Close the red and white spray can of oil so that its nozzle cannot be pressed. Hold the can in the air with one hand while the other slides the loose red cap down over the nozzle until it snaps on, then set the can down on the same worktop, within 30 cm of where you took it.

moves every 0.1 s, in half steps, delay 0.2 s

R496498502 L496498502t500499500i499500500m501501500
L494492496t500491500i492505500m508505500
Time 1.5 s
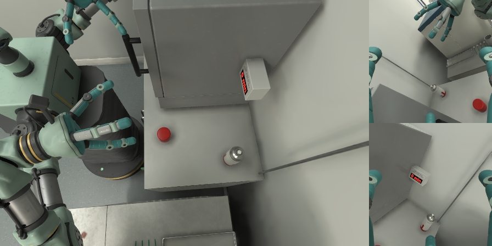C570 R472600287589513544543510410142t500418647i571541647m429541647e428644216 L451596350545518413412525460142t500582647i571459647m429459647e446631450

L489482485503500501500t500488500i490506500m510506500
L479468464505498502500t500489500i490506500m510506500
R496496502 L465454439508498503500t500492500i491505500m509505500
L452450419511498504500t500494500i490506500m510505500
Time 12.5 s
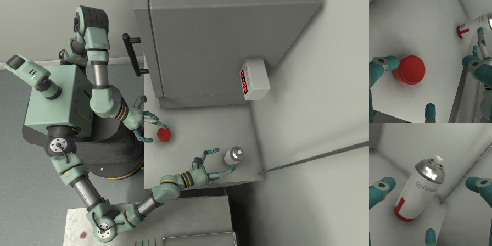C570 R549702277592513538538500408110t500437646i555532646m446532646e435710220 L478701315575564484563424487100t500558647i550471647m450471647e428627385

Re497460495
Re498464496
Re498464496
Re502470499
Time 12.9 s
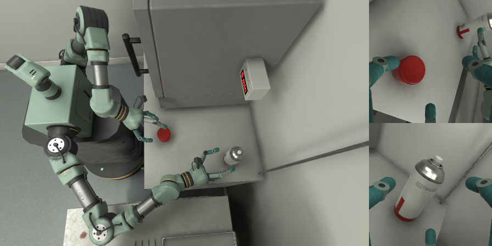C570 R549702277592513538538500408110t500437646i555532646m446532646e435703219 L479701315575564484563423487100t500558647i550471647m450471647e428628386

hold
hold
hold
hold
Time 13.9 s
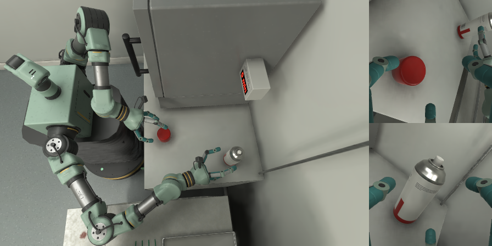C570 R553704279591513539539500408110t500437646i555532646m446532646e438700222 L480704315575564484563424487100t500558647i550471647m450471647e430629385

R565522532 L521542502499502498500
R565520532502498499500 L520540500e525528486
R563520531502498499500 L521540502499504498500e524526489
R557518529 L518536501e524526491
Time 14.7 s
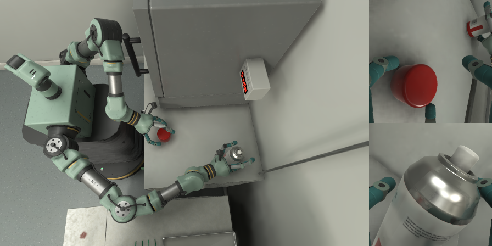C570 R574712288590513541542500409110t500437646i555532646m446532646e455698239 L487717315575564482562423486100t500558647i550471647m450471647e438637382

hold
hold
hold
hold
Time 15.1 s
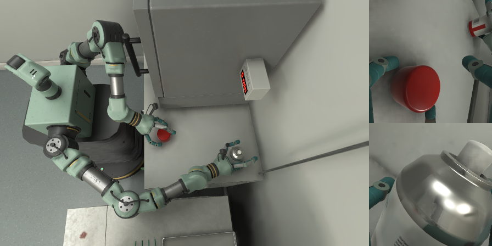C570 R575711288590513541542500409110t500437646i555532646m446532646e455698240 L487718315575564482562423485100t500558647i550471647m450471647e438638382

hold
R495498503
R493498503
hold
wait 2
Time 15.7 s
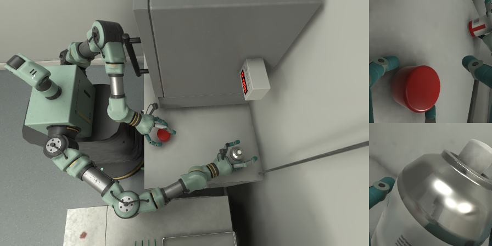C570 R575712288590513541542500409110t500437646i555532646m446532646e455698239 L487718315575564482562423485100t500558647i550471647m450471647e438638382

Rt500507500i496498500m504498500 Lt500494500i498502500m503502500
Rt500515500i489494500m511494500 Lt500486500i491506500m509506500
Ri489494500m511494500 Lm509506500
Rt500508500i489494500m511494500 Lt500492500i490506500m510506500
Ri490494500m510494500 Lt500491500i490506500m510506500
Rt500501500i490494500m510494500 Lt500489500i489506500m511506500
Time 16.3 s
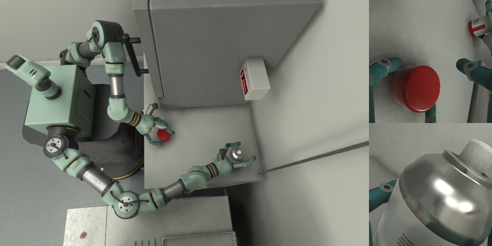C570 R575712288590513541542500409085t500451646i544526646m456526646e455698239 L487718315575564482562423485078t500545647i541476647m458476647e438638382

Rt500503500i490494500m510494500 Lt500488500i500500499m500500499
Rt500511500i490494500m510494500 Lt500488500
Rt500512500i490494500m510494500 Lt500488500
Rt500512500i490494500m510494500 Lt500488500
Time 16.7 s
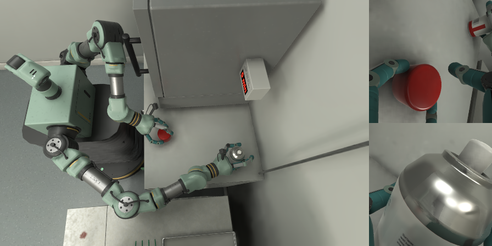C570 R575712288590513541542500409065t500455646i533519647m467519647e455698239 L487718315575564482562423485065t500532647i539479647m460479647e438638382

Rt500512500i490494500m510494500 Lt500498498i492503499m508503499
Rt500498500i490494500m510494500 Lt500496496i484509497m516508497
Rt500501500i497497500m501499500 Lt500491493i476513493m524513493
Rt500511496i491493495m509493495 Lt500489494i475513492m525513492
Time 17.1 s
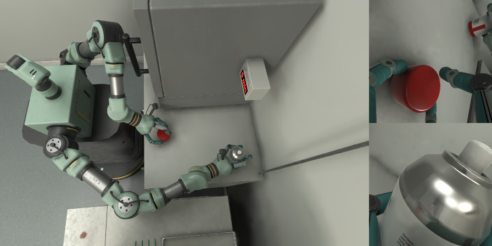C570 R575712288590513541542500409045t500465647i524515647m477515647e455698239 L487718315575564482562423485058t500524646i539479646m461479646e438638382

Rt500524492i484489490m516488490 Lt500492497m524510493
Rt500528489i478485485m523484484 Lt500497499
R497496503t500524491i484487490m517485489 L499494503i477506494m523506494
R497486503t500520493i489490493m511489493 L499486503
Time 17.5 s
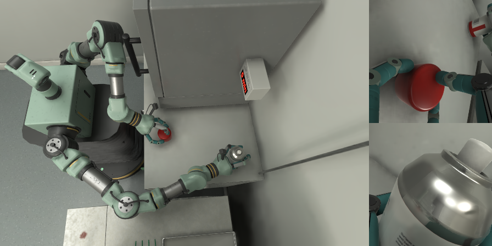C570 R575712288590513541542500409027t500468645i513510642m487511642e455698239 L487718315575564482562423485046t500516641i536486645m464486645e438638382

R495476504i495493498m506491497 L498472501i477505494
R485460511500494500500m506490497 L497448499500502500500
R472454520500486500500 L498424496501504502500
R450458530500476500500 L499404489501508502500
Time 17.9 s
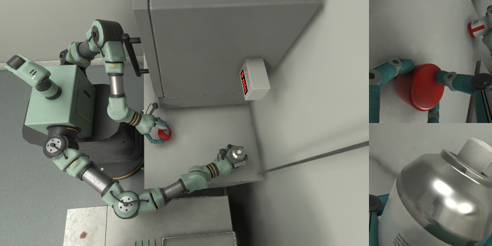C570 R575710288590513541542500409018t500470644i506507638m493509639e455696239 L488716315575564482562423485046t500517641i536487645m465486645e437636383

R433476537501468502500i495491496m506488495 L502396486502512504500e475470527
R420490541501460502500 L502396481503514503500
R414496542501456502500 L503398479503514503500
R409494542499454503500e479462488 L503402477503514503500
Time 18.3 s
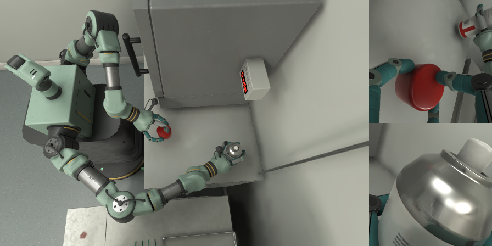C570 R565704294582512557557500418018t500470644i507507639m493509639e452683237 L488698312572566478563425481046t500517641i536487645m465486645e432630388

R408492540499454503500e482472489 L503406477502514504500
R405488537501454502500t500520493i496491497m505488495e481478487 L503412477502514504500
R403486534501454502500e482488484 L501416478502516504500
R399484529502454499500i496490497m504487496 L499422478503516501500
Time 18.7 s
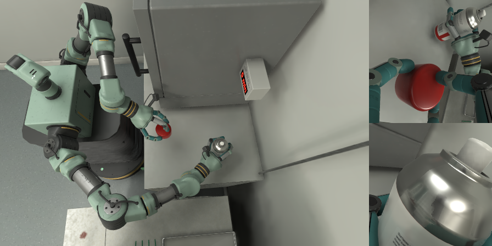C570 R552704300566512574574501433018t500469644i507507639m493508639e447677234 L489684308569567474563426475046t500517641i536487645m465486645e429627390

R398482527502454499500 L499426478503514501500
R395478522502454499500 L498432477503514501500
R393474521502454499500 L498436477502514504500m523505494
R390470515502454499500 L498442477501516502500
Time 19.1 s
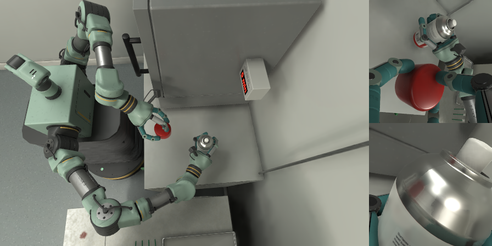C570 R532701306542510590591502458018t500469644i507507639m493508639e443676230 L489670304565569469561428468046t500517641i536487645m465486645e428627389

R388468514502454499500 L498446477501514502500
R385466509502454499500t500521492i497490497m503487495 L495452476503514501500
R384464507504454498500 L495456476503514501500
R384462503504454498500e480508481 L494460477503514501500
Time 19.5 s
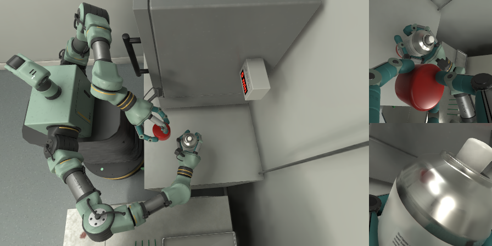C570 R513697308517509598599501483018t500469644i507507639m493508639e438674226 L489661299561571464559429461046t500517641i536487645m465486645e428627386

R390462500504458498500e480510481 L494466478501514502500i477504493
R410468500502464499500i498490497m502487497 L494474483501512502500
R434476500502474499500 L495482489
R461484502 L496490495500504500500
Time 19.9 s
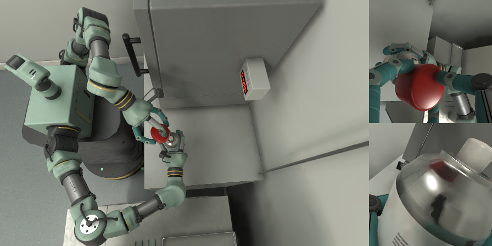C570 R496692308495506600600501505018t500469644i507507639m493507639e434675222 L489655295558572461557430456046t500517641i536487645m465486645e428628382

hold
hold
hold
Ri499490498m502486496
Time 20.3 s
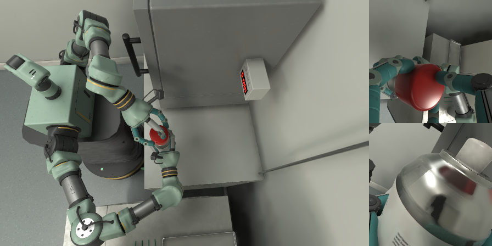C570 R489690308486505599599500514018t500469644i507506639m493508639e433675222 L488654293556572459556431455046t500517641i536486645m465486645e428629381

hold
hold
Lt500498499
L495496504
R497496503497500499500
Rt500522492i500490498m501486497
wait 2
Rt500520493i491492493m510491492 L497508503497498499500
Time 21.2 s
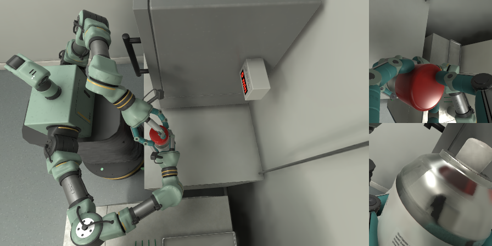C570 R489690308486506599599500514018t500469644i507507639m492507640e433675222 L488654294556572459556431455046t500517641i536487645m465486645e428629381

L496520506492496497500i476504493
L498536510488494497500
Ri494493496m507491495 L496546511488494497500
L495550509490496498500
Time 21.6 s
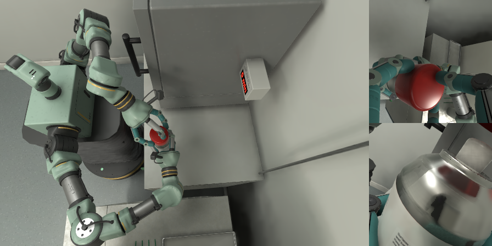C570 R489690308486506599599500514017t500469644i506507638m494508638e433675222 L488657294558570458556428458046t500517641i535486645m465486645e429629384

L496546506
L497538503m524505493
L497532503
L497528503m525505493
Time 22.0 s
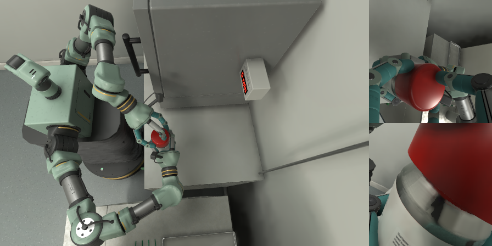C570 R489690308486506599599500514016t500470643i506507638m494508638e433675222 L488665295559567456556426462047t500517641i536486645m463486646e432630388

Ri493492496m508491495 L497530503t500497499i476505493m524506493
L497530503i476503494
L497528503t500495498i476501494m524504493
R498486501497500499500 L497524503m524502494
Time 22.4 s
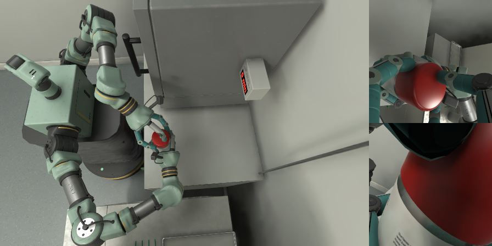C570 R489691308486505599599501514017t500471643i505508638m493508639e433675222 L488668295560566456555425462048t500519642i537490645m463489645e432630389

Lt500494498i476502494m524503494
L499520503
hold
hold
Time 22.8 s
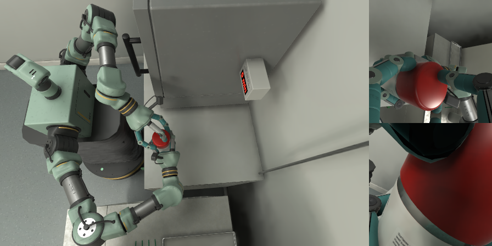C570 R489691308486504599599501514017t500470644i505508638m493508639e434676222 L488669295560566455555425463049t500520642i537491645m462490645e433630389

L499524503
L497528503
L497532503
R496486502 L497532503
L499532503
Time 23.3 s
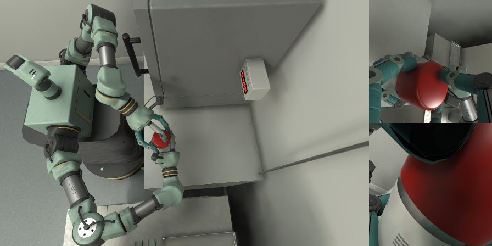C570 R489691308486503599599501514017t500470644i504508638m493508639e434676222 L488669295561566455554425463049t500521642i537492644m462490645e433630390

hold
L499528503
hold
hold
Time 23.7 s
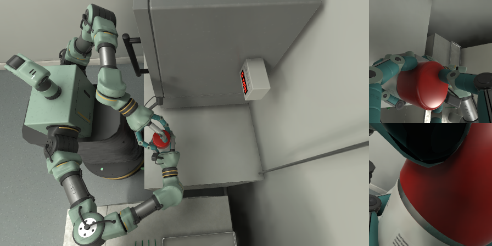C570 R489691308486503599599501514018t500470644i503509638m492507640e434677222 L488670295561565455554424463049t500521643i537493644m462491645e433630390

L499518503
L499510503
L499496503
L499486503
L498482501
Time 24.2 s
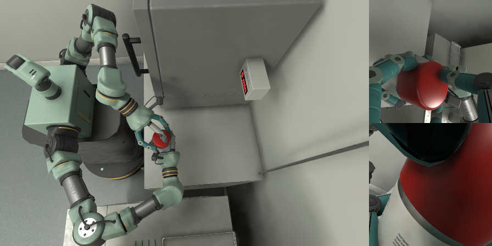C570 R489690308486503599599501514018t500470644i504509638m492507639e434676222 L488669295560566456555425463049t500521642i537492644m462490645e433630389

L498482501
L498488501i475503494m525505493
Lt500496499i475504493m525507492
L497494503t500497499
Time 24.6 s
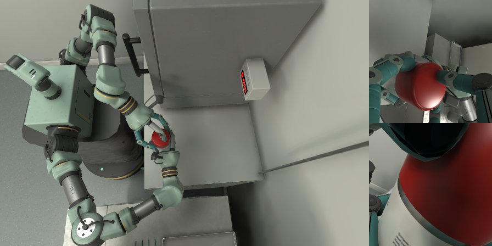C570 R489689308486505599599501514017t500470644i504509639m493508639e433675222 L488666295560567456556426462048t500517642i537489645m463487646e432630388

Lt500498499i474506492m525508492
Rt500519494i493491494
Rt500517495i496493496m505492496 Li482506495m519507495
Rt500513497i500495499m501494499 Lt500499500i493502499m507502499
Rt500510498i503497501m498496500 Lt500501500i501500500m499500500
Rt500508498i504498502m496497501 Lt500502500i502499500m498499500
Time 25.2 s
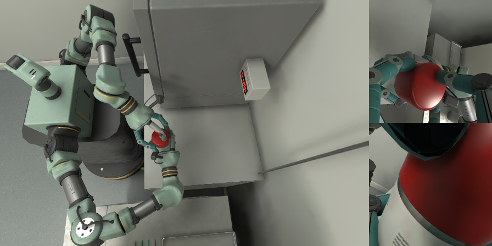C570 R489689308486506599599501514019t500469644i506509639m493508640e433675222 L488666295559568456556426462049t500517642i538488646m462486646e432630388

Rt500508499i505498502m495497502 Lt500504501i502499500m498499500
Rt500507499i505498502m494497502 Lt500505501i503498500m497498500
Rt500506500i505498502 Lt500522503i508490500m492491500
Rt500506499i504498501 Lt500524504i507489501m493490501
Rt500505499m496496500 Lt500521503i503490500m497492500
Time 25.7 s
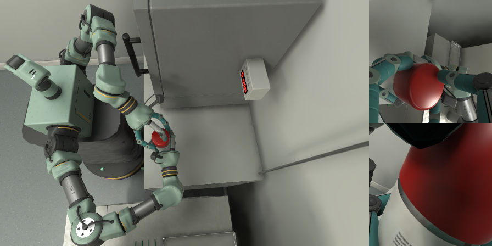C570 R489690308486506599599501514025t500468645i509511641m490510642e433675222 L488666295559568456556426462056t500522642i541487646m459485646e432630388

Ri503498500m497497500 Lt500511502i497496500m502497500
Rt500505499 Lt500505501i495499500m504500500
Lt500503500
Rt500504499m499498500 Lt500502500
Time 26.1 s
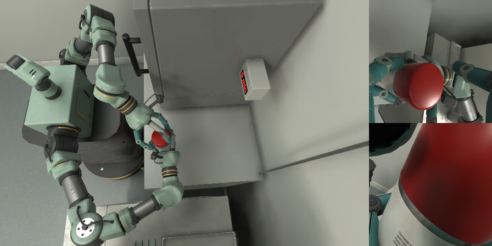C570 R489690308486506599599500514028t500467645i511513642m487510642e433675222 L488666295559568456556426462082t500546646i545476646m455476647e432630388

Ri501498500
Lm501500500
Rt500504500i500498500m499498500
Lt500504500i504498500m497497500
L494488505t500507500i506496500m495496500
L487478510
L477458517
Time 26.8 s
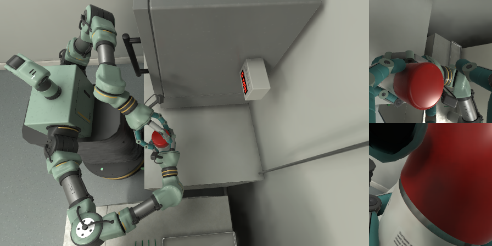C570 R489690308486506599599500514029t500467646i511513642m487511642e433675222 L488666295559568456556426462086t500551647i544475647m456474647e432630388

R499498503i500498500m500499500 L469442523
R512506501497502499500 L461430525m499500500
R528516498497506499500 L457430526
R555534495496510500500 L454432524
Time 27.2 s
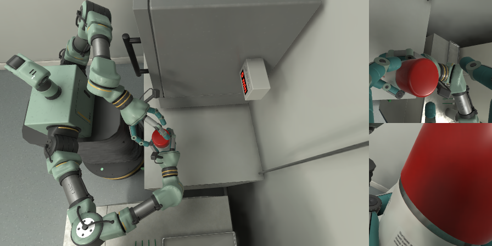C570 R490690308487506599599500513029t500467646i511514642m487512642e434675222 L483656298559568456556426462093t500555647i547473647m453473647e428626391

R575548492496514500500 L453438522
R589558492496516500500 L451442518
R591560491495516498500 L453446517
R576556493495514498500 L460454514
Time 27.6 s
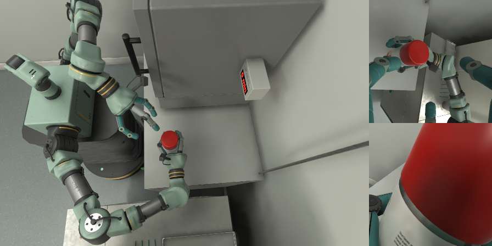C570 R501698306493508599600500507029t500467646i511514642m487512642e440678226 L476647301559568456556426462093t500555647i547473647m453473647e422622394

R556550496496510500500t500503499m500499500 L468464512
R530540499 L482480508
R512532501
R501522502i499497499 L495496503
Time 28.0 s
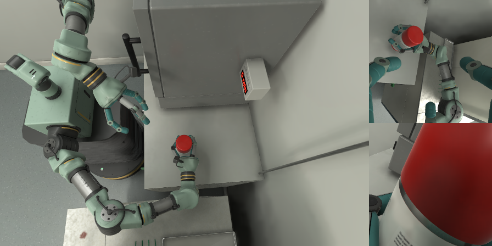C570 R513708305499510600600500501029t500467646i511514642m488512642e447683231 L471641303559567456556426462093t500555647i547473647m453473647e418619395

R496514502
hold
R496500502
hold
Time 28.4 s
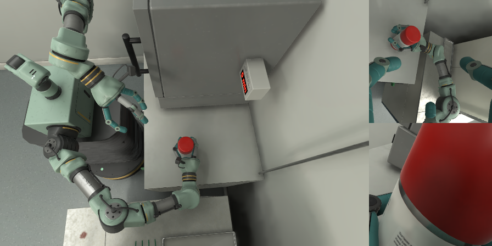C570 R514711305500510600600500500029t500467646i510513641m488512642e447685232 L471641303559568456556426462093t500555647i547473647m453473647e418619395

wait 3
R497500503t500502500i500499500m500499500
Rt500500501i500501500m500499500
Rt500498500i501501500m499501500
Rt500497499i503501500m497501500
Rt500497499i504501500m496502500
Rt500492500i514505503m485506502
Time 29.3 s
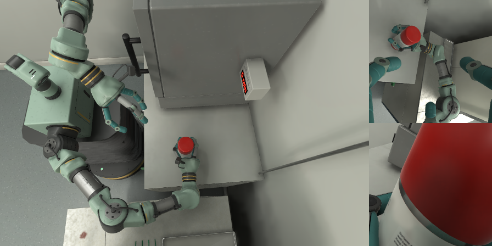C570 R514711305500510599600500500033t500464646i511515641m487513642e448685232 L471641303559568456556426462093t500555647i547473647m453473647e418619395

Rt500482501i528512504m473512503
Rt500482501i534514504m475510504
Rt500491500i529510501
Rt500501500i510502501
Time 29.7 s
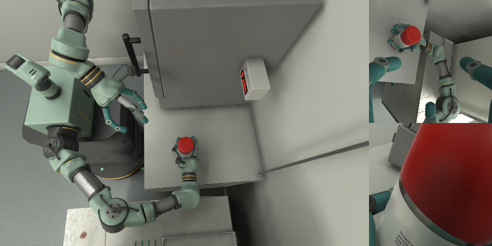C570 R514711305499510599600500501064t500452646i529521645m470520645e448685232 L471641303559568456556426462093t500555647i547473647m453473647e418619395

Rt500505500i499498500
Ri495497501m498500500
hold
Rt500501500
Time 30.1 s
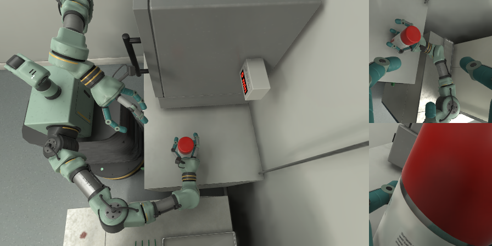C570 R514711305500510599600500500084t500450646i544526646m459525647e448685232 L471641303559568456556426462093t500555647i547473647m453473647e418619395

Ri499499500
hold
hold
hold
R499496503
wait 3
R497496488t500496500i504502500m496502500
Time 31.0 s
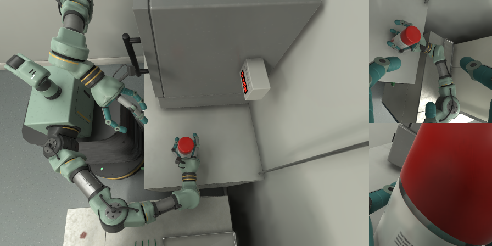C570 R514711305500510599600500500082t500451646i543525646m458524647e448685232 L471641303559568456556426462093t500555647i547473647m453473647e418619395

R497494470t500488500i511506500m489506500
R497490442t500485500i513508500m486508500
R497488418m489506500
R498486400
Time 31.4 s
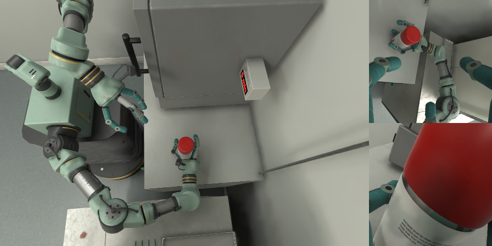C570 R514711301500510599600500500101t500441647i551529647m449529647e447685231 L471641303559568456556426462093t500555647i547473647m453473647e418619395

R496488392
R496488392
R495488399
R496488420
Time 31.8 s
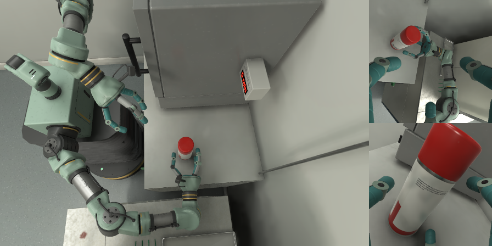C570 R514709280500510599600500500113t500435646i556532646m444532647e445688228 L471641303559568456556426462093t500555647i547473647m453473647e418619395

R496490444
R496494471
hold
hold
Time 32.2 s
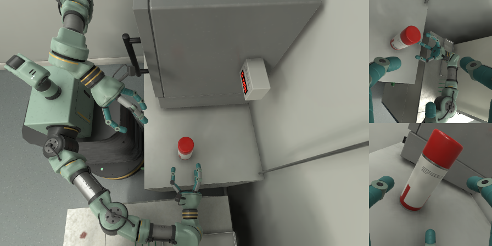C570 R514708270500510599600500500113t500435646i556532646m444532647e446691229 L471641303559568456556426462093t500555647i547473647m453473647e418619395

hold
hold
R497496503
hold
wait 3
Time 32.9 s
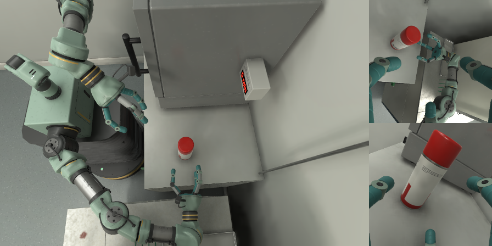C570 R514708270500510599600500500113t500435646i556532646m444532647e446691229 L471641303559568456556426462093t500555647i547473647m453473647e418619395

hold
hold
hold
hold
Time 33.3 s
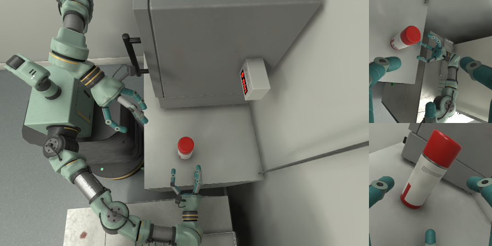C570 R514708270500510599600500500113t500435646i556532646m444532647e446691229 L471641303559568456556426462093t500555647i547473647m453473647e418619395

hold
hold
hold
hold
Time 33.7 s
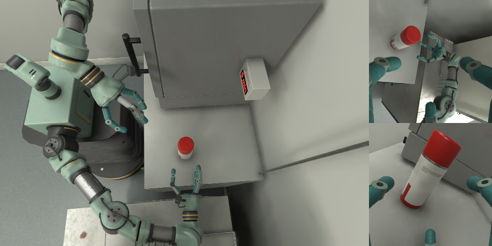C570 R514708270500510599600500500113t500435646i556532646m444532647e446691229 L471641303559568456556426462093t500555647i547473647m453473647e418619395

done
